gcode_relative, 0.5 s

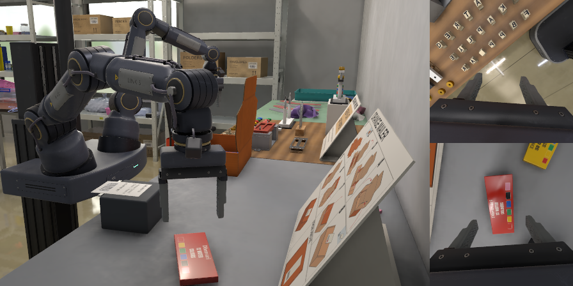R 609 -473 914, 0 0 -100, -88 -47 0, 89. L 311 504 972, 0 0 -100, -71 -71 0, 70. Base. Camera 837 -1050 1195, -30 92 -24, 95 31 1

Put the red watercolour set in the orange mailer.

T1 G91 G1 X3.0 Y-3.2 Z-68.0
